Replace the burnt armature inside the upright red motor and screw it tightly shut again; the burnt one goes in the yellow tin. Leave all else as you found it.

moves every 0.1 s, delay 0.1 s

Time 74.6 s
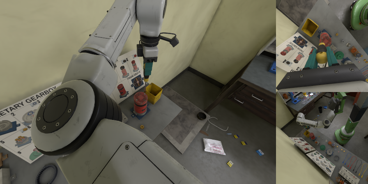C553 R508578334500600501487501401031e476538260 E494552

R500499500500559500500
R500500500500560500500
R500499499500560500500
R500499499500559500500
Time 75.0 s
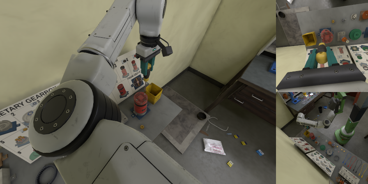C553 R508578334500600500422501437031e476538260 E494552

R500499499500559501500
R500500500500559501500
R500500500500559500500
R500499500500558500500e500504499
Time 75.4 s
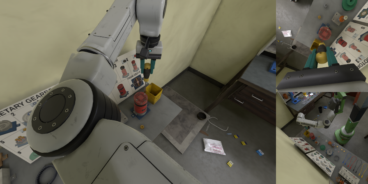C553 R508578334500600500402500518031e476538260 E494552

R499499500500559500500
R500499500500560500500
R500499500500560500500
R500500500501560500500
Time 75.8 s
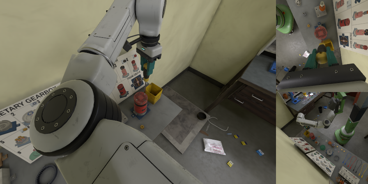C553 R507578334500600500450500586031e476538260 E494552

R500500501501559500500
R500499501500558500500
R500499500500558500500
R501499500500559500500
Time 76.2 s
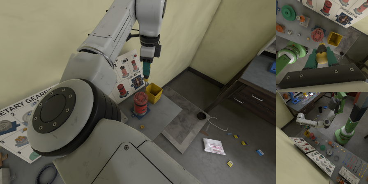C553 R507578334500600500533500594031e476537260 E494552

R500499500500550500500e501505500
R501499500500528500500
R500500500
hold
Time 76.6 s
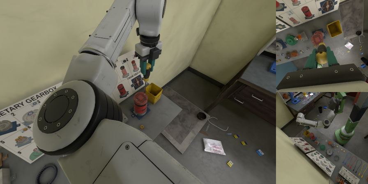C553 R508578334500600500585500553031e476539260 E494552

hold
R500503499500500500500
R500507499e498498498
R500510499
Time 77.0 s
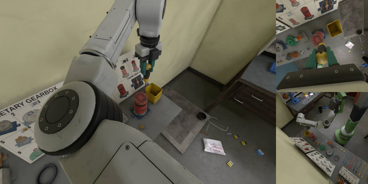C553 R508580334500600500585500553031e476539260 E494552

R500508499500496500500
R500505500500475500500e499498499
R500502500500453500500e499498499
R500502499500441500500
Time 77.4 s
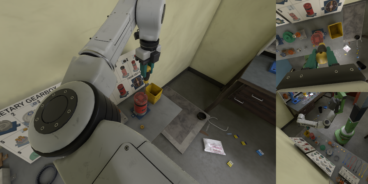C553 R507582334500600500570500571031e476539260 E494552

R500502499500438500500
R500502499500438500500e501507500
R500502500500438500500
R500502500500438500500
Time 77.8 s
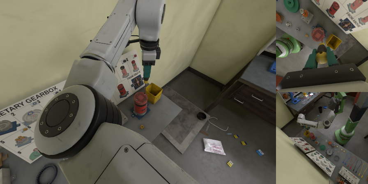C553 R507582334500600500478500598031e476541260 E494552

R500502500500438500500e502508501
R500502499500438500500
R501502499500438500500e502505502
R501502500499438500500
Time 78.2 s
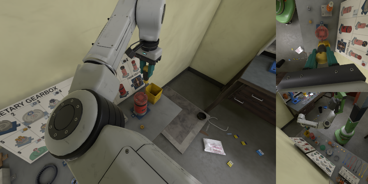C553 R508582334500600501410500544031e477544260 E494552

R501502500499438500500
R501502500500438500500
R500502500500438499500e502509500
R500502500500438499500
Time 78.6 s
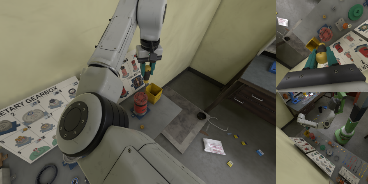C553 R508582334499600500405499467031e478546261 E494552

R501502500500438500500
R501502500500438500500e504511501
R501502500500438499500
R500502500501438499500
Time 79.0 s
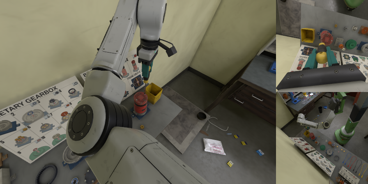C553 R508581334500600500477500403031e480551262 E494552

R501502501500438500500e505511501
R500502501500438499500
R500501501501442499500e503506501
R500496500501463500500e498497499
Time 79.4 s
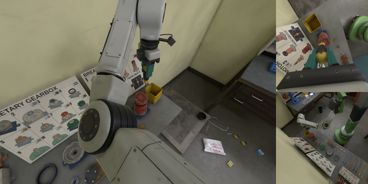C553 R508582334500600499552500415031e482554263 E494552

R501490500501489500500e494485499
R501489500501522500500e487467496
R500492499500547500500e483452493
R499497499500559499500e488464494
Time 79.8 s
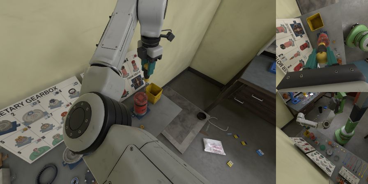C553 R508578334499600500541500409031e477542261 E494552

R499498499500561499500
R500499499500560500500
R500499499500559500500
R500499499500559500500
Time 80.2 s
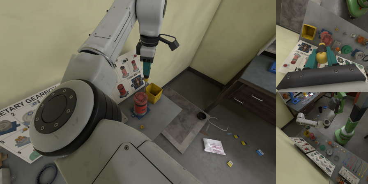C553 R508578334500600500456500410031e476538260 E494552

R500500499500558500500
R500500499500558501500
R500499500500558501500
R500499500500559500500
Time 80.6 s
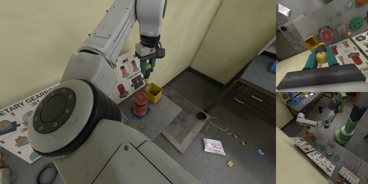C553 R508578334500600500407500463031e476538260 E494552

R500499500500559500500
R499499500500559500500e500504499
R499499500500560500500
R500500500500560500500
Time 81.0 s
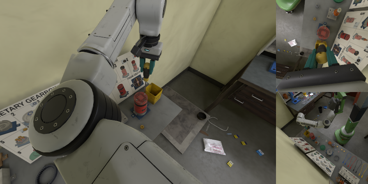C553 R507578334500600500417500556031e476538260 E494552

R500500500500559500500
R500499500500559500500
R500499500501559500500
R500499500501558500500
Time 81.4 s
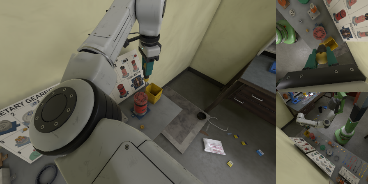C553 R507578334500600500489500599031e476538260 E494552

R500500500500558500500
R500499500500559500500e502504502
R501499500500560500500
R501500500500552500500
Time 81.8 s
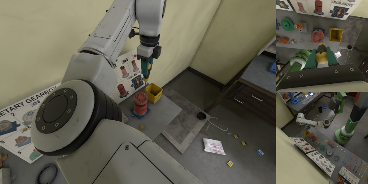C553 R507578334500600500568500573031e476539260 E494552

R500500500500529500500
R500499500500509500500
R500499500
hold
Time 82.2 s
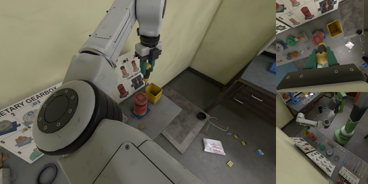C553 R508578334500600500585500553031e476539260 E494552

R500502500500500500500
R500509500e498501497
R500513500500491500500e498502497
R500508499500468500500e499501499
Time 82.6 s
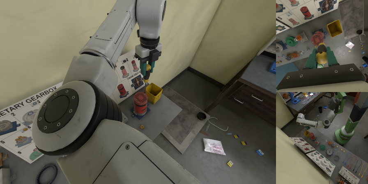C553 R508581334500600500584500554031e476539260 E494552

R500503499500448500500e499499499
R500502499500440500500
R500502499500439500500e500502500
R501502499500438500500
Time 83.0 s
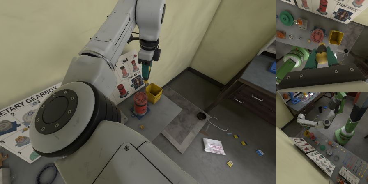C553 R507582334500600500516500599031e476539260 E494552

R500502499500438500500
R501502500500438500500e501509499
R501502500500438500500
R501502500500439500500e501508499
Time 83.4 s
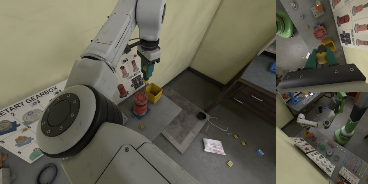C553 R508582334500600500441500581031e476541260 E494552

R500502500500439499500
R500502500500438499500e501508499
R501502500500438500500
R501502500500438500500
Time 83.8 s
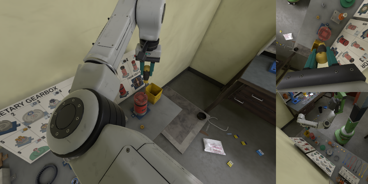C553 R508582334500600500400500504031e477544260 E494552

R501502500500438500500e503510501
R501502500501438500500
R501502500501439500500e503509501
R501502501500439499500
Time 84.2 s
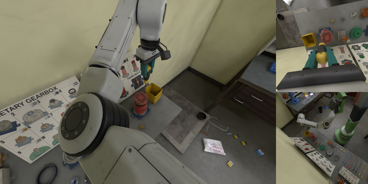C553 R508582334499600500434500425031e478547261 E494552

R500502501500438499500
R500502501500438500500e504511501
R500501500501438500500
R500501500501438500500e504512500
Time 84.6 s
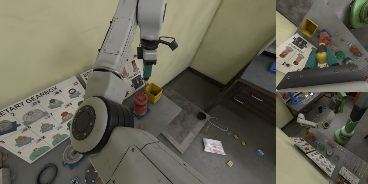C553 R508581334500600499518499402031e480550262 E494552

R500499500501448500500e503506501
R500493500500471500500e498493500
R501489500501500499500e491479497
R501490500501531500500e486460496
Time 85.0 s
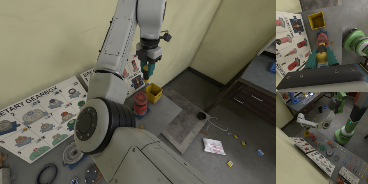C553 R508579334500600500566500425031e480549262 E494552

R500494499500552500500e486460493
R499497499500560500500e493474497
R500499499500561499500
R500500499500560500500
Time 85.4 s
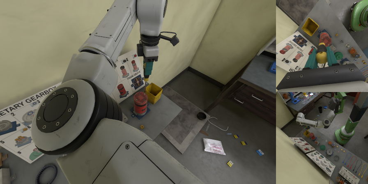C553 R508578334500600500491500400031e476538260 E494552

R500500499500559500500
R500499499500558500500
R500499500500558500500
R499499500500558501500
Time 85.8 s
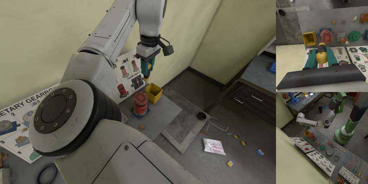C553 R508578334501600500419501441031e476538260 E494552

R500499500500559501500e501502501
R500499499500560500500
R500500500500560500500
R499499500500560500500
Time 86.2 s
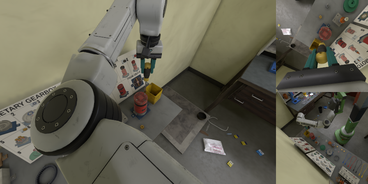C553 R508578334500600500403500524031e476538260 E494552

R500499500500559500500
R500499500500558500500
R500500500500558500500
R500500500500559500500
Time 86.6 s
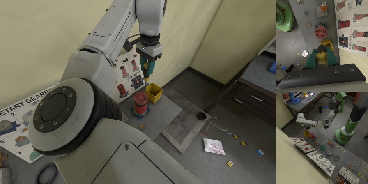C553 R508578334500600500454500589031e476537260 E494552

R500499500501559500500e501504501
R500499500501559500500
R500500501500560500500
R500500500500560500500
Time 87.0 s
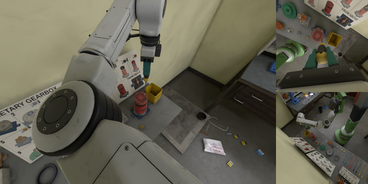C553 R507578334500600500538500592031e476538260 E494552

R501499500500559500500
R500499500500544500500
R500499500500521500500
hold
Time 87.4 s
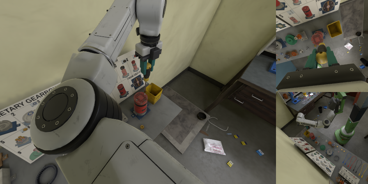C553 R508578334500600500584500554031e476538260 E494552

hold
R500500500500500500500
R500503500
R500507499
R501509499
